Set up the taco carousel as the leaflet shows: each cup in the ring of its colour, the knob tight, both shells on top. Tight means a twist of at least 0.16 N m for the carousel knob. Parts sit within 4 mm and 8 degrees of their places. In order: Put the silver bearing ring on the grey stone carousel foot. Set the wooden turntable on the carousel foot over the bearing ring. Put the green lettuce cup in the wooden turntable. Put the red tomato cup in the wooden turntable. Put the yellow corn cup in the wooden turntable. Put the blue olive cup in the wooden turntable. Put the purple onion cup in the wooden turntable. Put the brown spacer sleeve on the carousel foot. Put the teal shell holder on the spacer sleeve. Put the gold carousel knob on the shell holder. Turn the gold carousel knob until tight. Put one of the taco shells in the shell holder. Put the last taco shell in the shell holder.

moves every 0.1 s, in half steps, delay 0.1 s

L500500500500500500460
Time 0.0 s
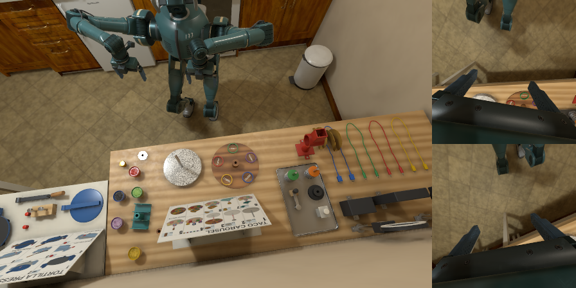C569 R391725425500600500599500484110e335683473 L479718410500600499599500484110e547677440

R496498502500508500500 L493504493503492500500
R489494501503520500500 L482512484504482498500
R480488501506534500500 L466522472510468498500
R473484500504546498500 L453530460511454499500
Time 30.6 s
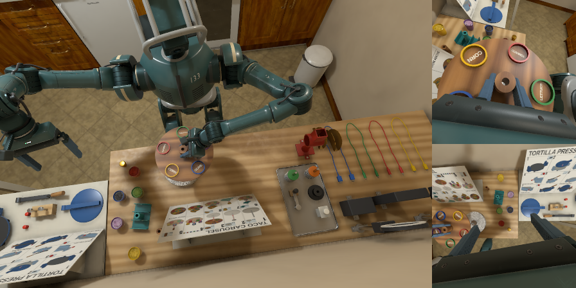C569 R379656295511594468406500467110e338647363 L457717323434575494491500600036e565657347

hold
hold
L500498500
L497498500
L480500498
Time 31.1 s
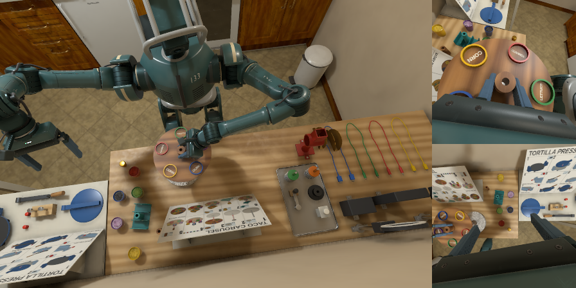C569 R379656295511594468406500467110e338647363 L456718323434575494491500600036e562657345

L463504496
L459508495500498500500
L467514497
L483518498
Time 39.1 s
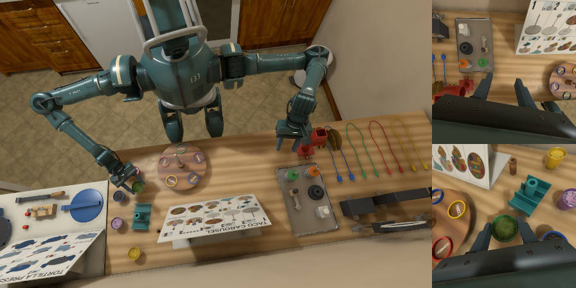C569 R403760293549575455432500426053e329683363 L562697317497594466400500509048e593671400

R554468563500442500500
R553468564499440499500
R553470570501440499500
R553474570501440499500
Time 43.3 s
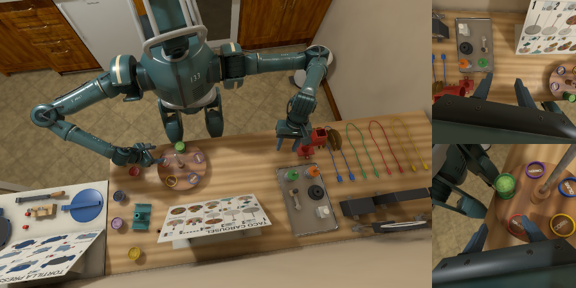C569 R421756333546583533559500419072e337681347 L562697317497594466400500509048e593671400

R404518454492500512500
R404518454492500512500
R409518455492498512500
R419516459492498512500
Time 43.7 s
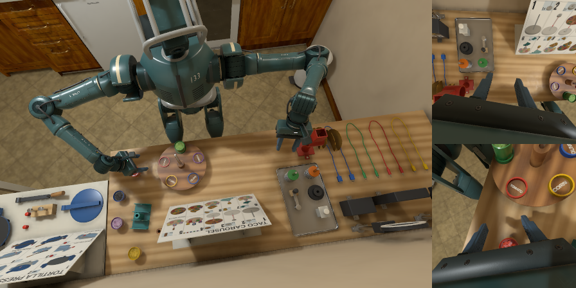C569 R401759322539588528559500419072e332681355 L562697317497594466400500509048e593671400

R438512470495500509500
R459508479497500506500
R480504490
R496502496499500501500
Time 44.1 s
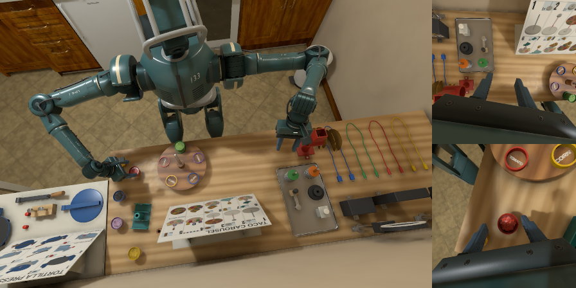C569 R389762316534590526559500419072e331682358 L562697317497594466400500509048e593671400

hold
hold
R506514500
R511528499e508498480
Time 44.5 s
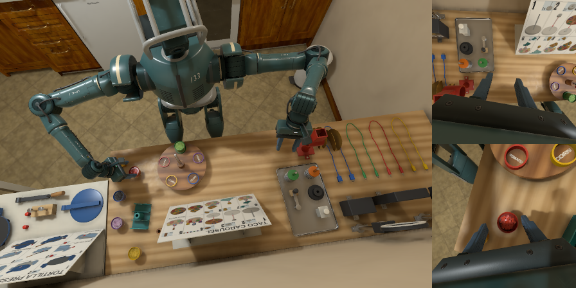C569 R389762316534591525559500419072e331682358 L562697317497594466400500509048e593671400

R510536498
R507536498
R501534501
R500528500e504514493
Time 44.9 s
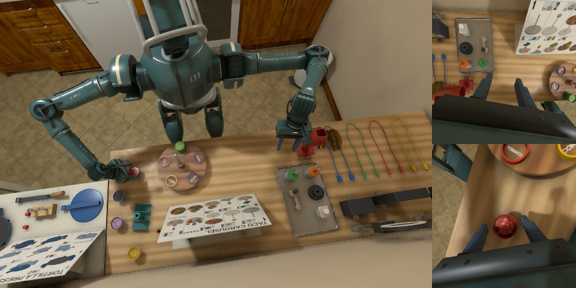C569 R391770316534591525559501419072e333682354 L562697317497594466400500509048e593671400

R500516500e501512499
hold
hold
R500500500500500500478
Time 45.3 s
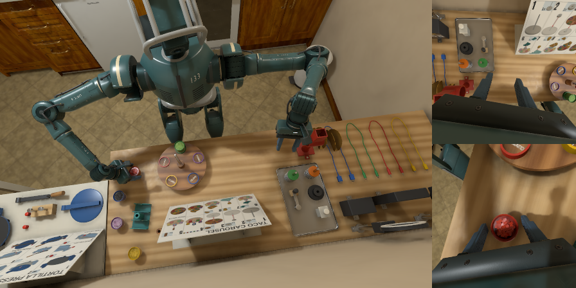C569 R391772316534591525559500419072e333684353 L562696317497594466400500509048e593671400

R500502500
hold
hold
hold
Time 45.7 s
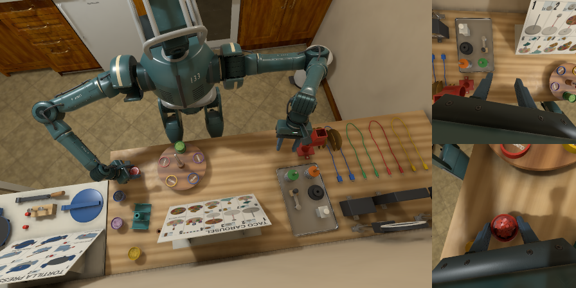C569 R391773316534591525559500419053e333684353 L562697317497594466400500509048e593671400

hold
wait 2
R500476500
R507452501500502500500
R531438507500508500500
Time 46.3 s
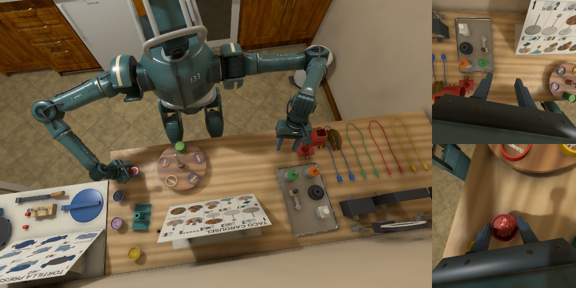C569 R391769316534591525559500419053e333684354 L562697317497594466400500509048e593671400

R557436517500514500500
R579438523500520500500
R588444526500522500500
R589446524500522497500
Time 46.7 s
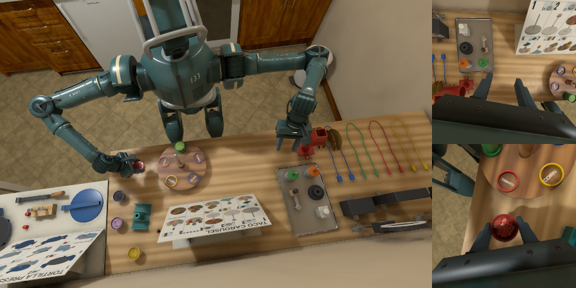C569 R404756320536591521549501413053e332681356 L562697317497594466400500509048e593671400

R582452523501520499500e514482472
R560464517501516499500
R539476511500510500500
R520488505
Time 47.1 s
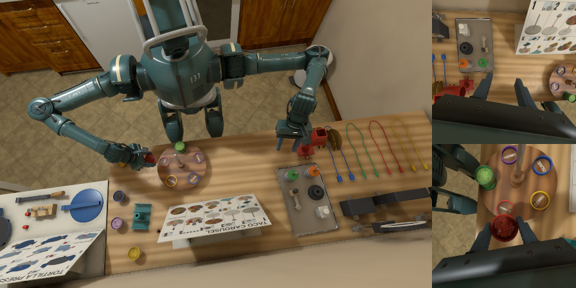C569 R419747324539591516537500407053e334678351 L562697317497594466400500509048e593671400

hold
hold
hold
R515514508
R529530513
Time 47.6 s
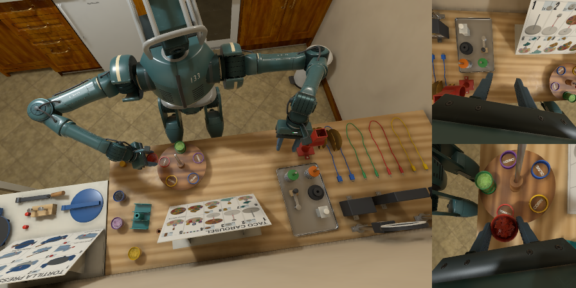C569 R421747325539591516536500407053e335678350 L562697317497594466400500509048e593671400

R536540514
R535542513
R523540510
R510534507
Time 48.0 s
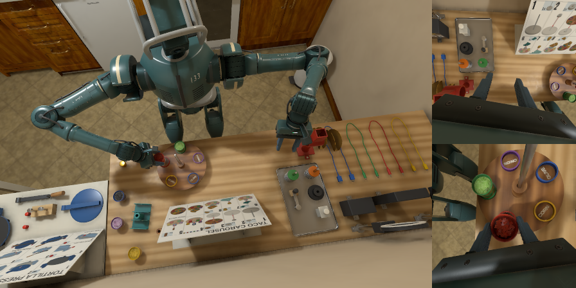C569 R428754327539591516536501407053e340680343 L562697317497594466400500509048e593671400

R503530503e507506490
R500526500499502499513e505504494
R499516499
R500506500500500500500
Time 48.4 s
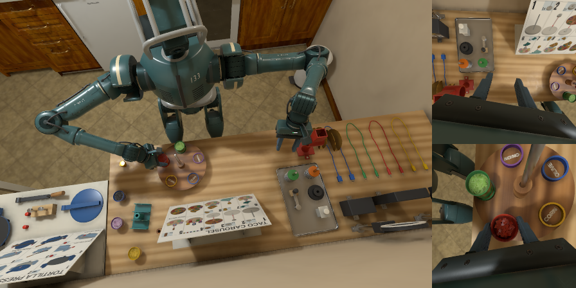C569 R429761328539591515536500407057e342682340 L562697317497594466400500509048e593671400

hold
hold
hold
R499474499
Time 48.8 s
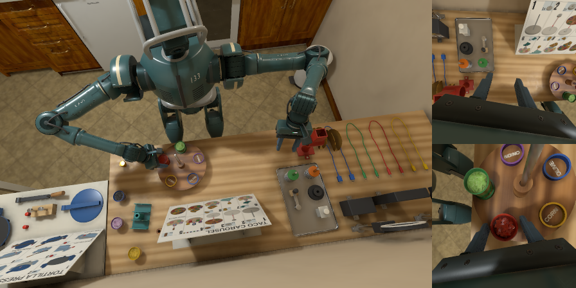C569 R429762328539591515536500407066e342682340 L562697317497594466400500509048e593671400

R497452492501502499506
R492448461500516497500
R487458428501530496500
R480472403503540494500
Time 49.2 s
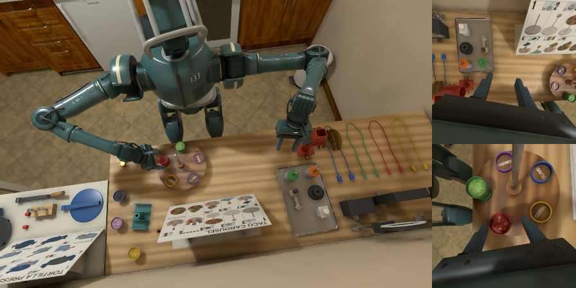C569 R428753323542590512528500404072e340680343 L562697317497594466400500509048e593671400

R476488392502544491500e501496501
R476498386500546492500
R478502385500548492500
R476508386498548490500
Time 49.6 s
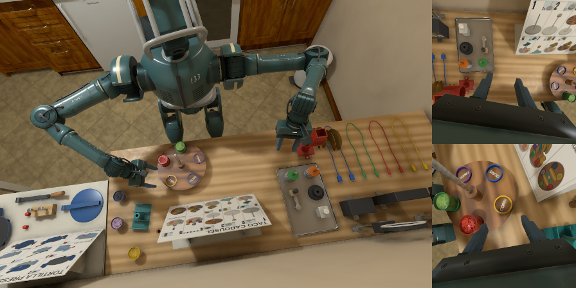C569 R423750299549587498496500400072e339679343 L562697317497594466400500509048e593672400

R473516387497546492500
R473516387495546493500
R475518385495546493500e525504469
R473518387495546493500
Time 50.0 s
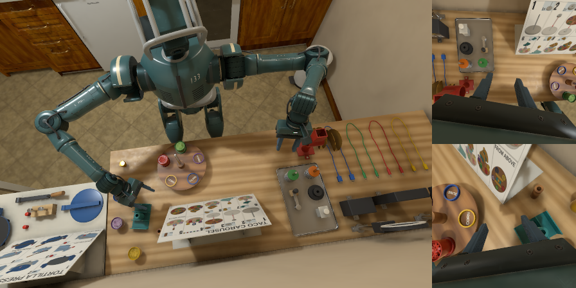C569 R418753275551584480462501407072e342681339 L562696317497594466400500509048e593671400

R473518387493548493500
R472520388493548493500
R471518387493546493500
R471518387493546496500
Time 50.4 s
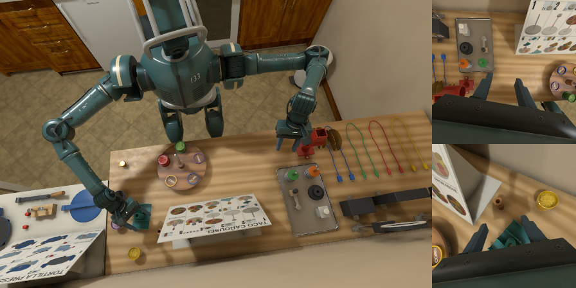C569 R412757251545580460433501426072e349683332 L562697317497594466400500509048e593671400

R471516387493546496500e560510455
R472516391491544498500
R473516399491542498500
R479512425493532499500
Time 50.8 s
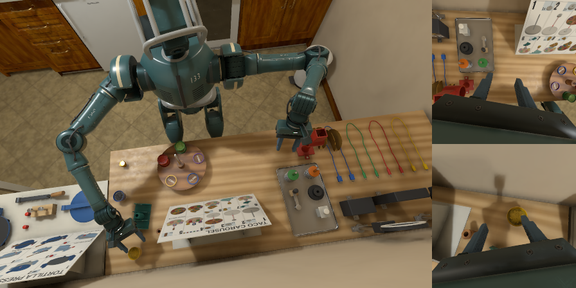C569 R406760227531577444413500451072e362687323 L562697317497594466400500509048e593671400

R486508450496522499500
R493504475497512500500
hold
hold
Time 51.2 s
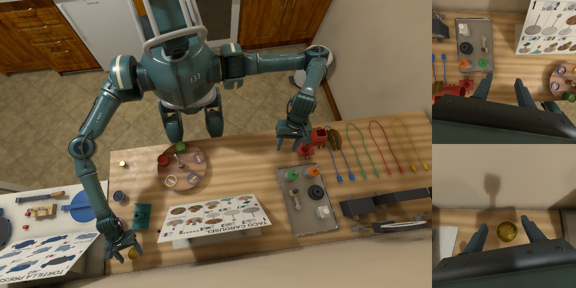C569 R403761218524575438407500464072e371691318 L562697317497594466400500509048e593671400

hold
R500516503
R500530506
R499540507
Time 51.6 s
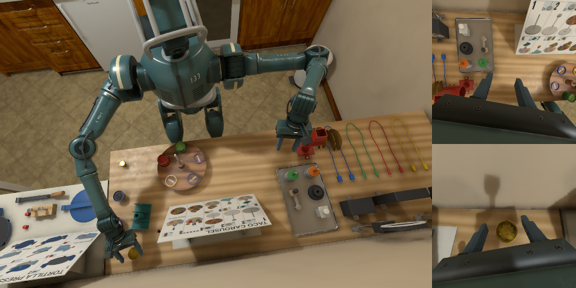C569 R403763218524575438407500464072e371691318 L562697317497594466400500509048e593671400

R499538504
R500534503
R500528500
R500518500
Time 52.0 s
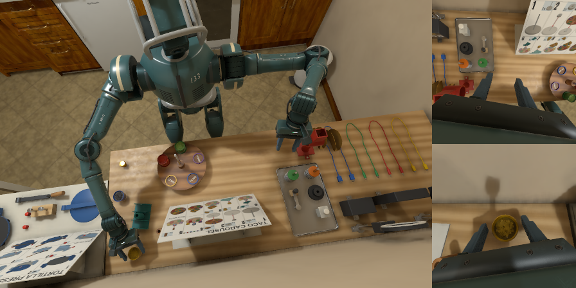C569 R403771219524575438407500464072e373696318 L562697317497594466400500509048e593671400

hold
hold
R500500500500500500478
hold
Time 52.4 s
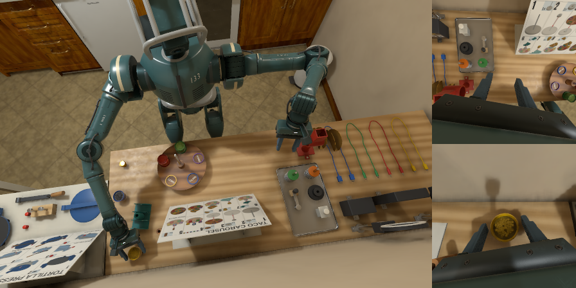C569 R403773219524575438407500464072e374698318 L562697317497594466400500509048e593671400

hold
hold
hold
hold
R500478500
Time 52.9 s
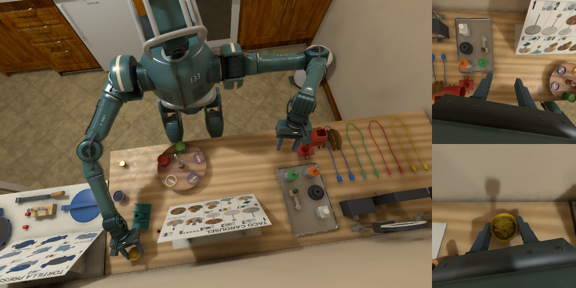C569 R403773219524575438407500464053e374698318 L562697317497594466400500509048e593671400

R500454506500498500500
R508436527499490499500
R515434554500480500500
R521436575500474500500
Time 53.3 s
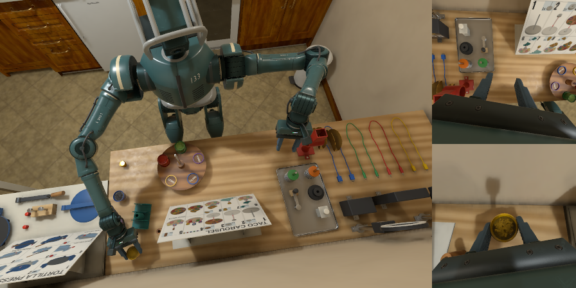C569 R404765221526575438408500461053e369691319 L562697317497594466400500509048e593671400

R524440587500470500500
R526444591501466499500
R526444591501466499500
R527450595501466499500e447478549
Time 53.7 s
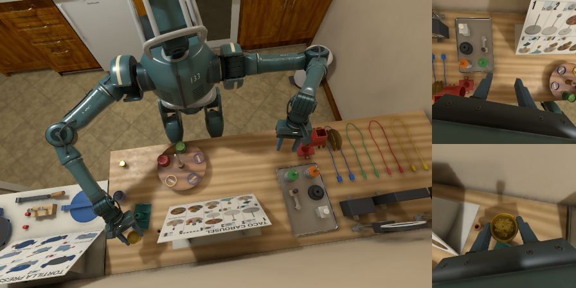C569 R408752239538574445418500443053e354681328 L562697317497594466400500509048e593671400

R530456598500464500500e454484547
R529468602500462500500e456490552
R528476606501462499500
R529488608501462499500
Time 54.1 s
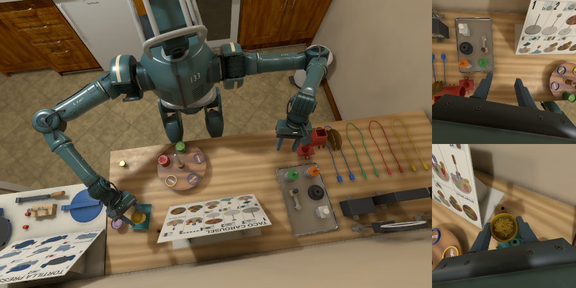C569 R414743259550574456435499424053e343677339 L562697317497594466400500509048e593671400

R529498608500460500500
R529510610501460499500
R528516609501462499500
R525520604501464499500
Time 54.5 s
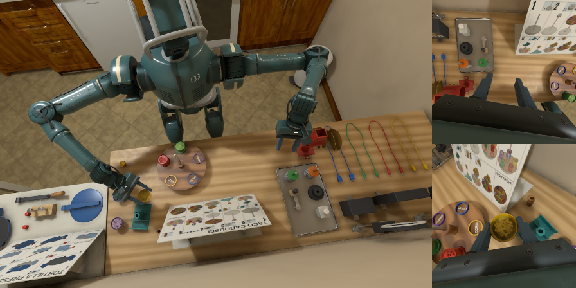C569 R420742282561574472459500409053e336679349 L562696317497594466400500509048e593671400

R523518594500466500500e488506522
R517514570500474500500e495502512
R511508548501484501500
R505506524503492500500
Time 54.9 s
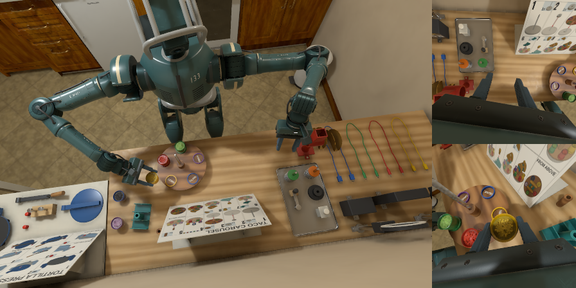C569 R424746302566574487481499402053e333681353 L562696317497594466400500509048e593671400

hold
hold
hold
R517506496
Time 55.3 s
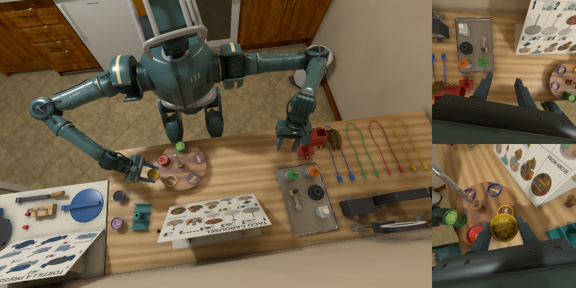C569 R425747305566574490484501401053e333681354 L562697317497594466400500509048e593671400

R537516495
R552524493
R561530493
R552530493
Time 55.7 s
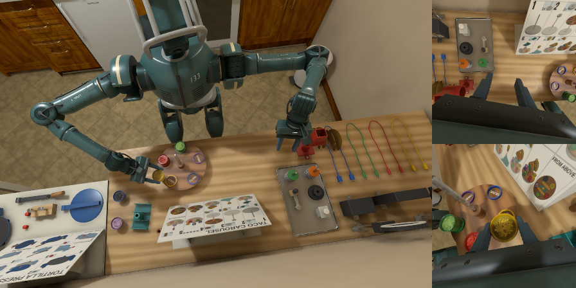C569 R432750304566575490484501401053e337682347 L562697317497594466400500509048e593671400

R538528494e532504459
R521528498e521504474
R508528500e515506484
R501528501
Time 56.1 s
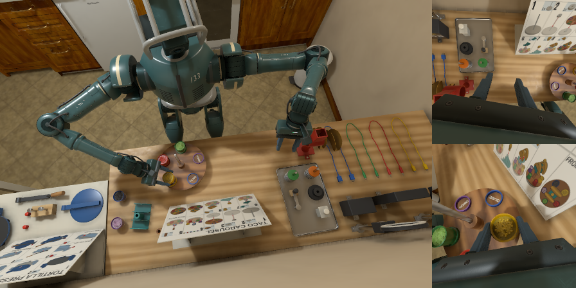C569 R440756302566575490484501401053e344683338 L562697317497594466400500509048e593671400

R500522500499500499513
R500514500
R500506500
hold
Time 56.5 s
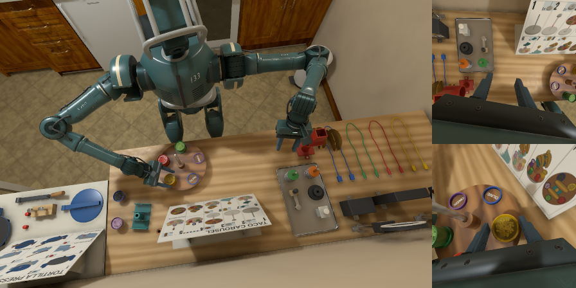C569 R441761302566574489484500401066e345685336 L562697317497594466400500509048e593671400

hold
hold
R500478500
R494456497500502503506
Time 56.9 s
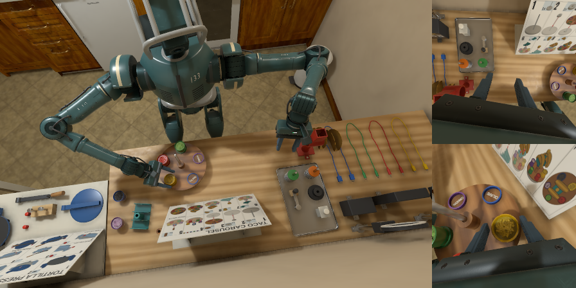C569 R441761302566574490484500401066e345685336 L562697317497594466400500509048e593671400

R468452487500510508500
R438462479503520514500
R414480473507528520500
R400496471508534524500e472482542
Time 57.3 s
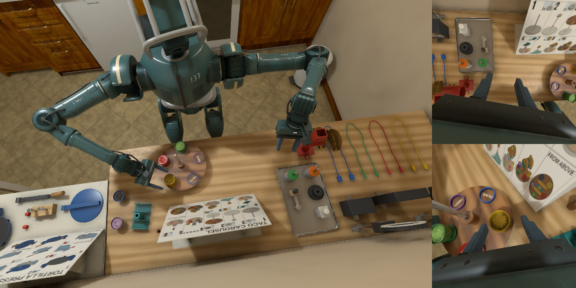C569 R432752299559579484474500403072e341680342 L562697317497594466400500509048e593671400

R394506468510536525500e478486536
R392510467511536524500e482492532
R392516470511536524500e483502528
R394520471514536523500e488510522
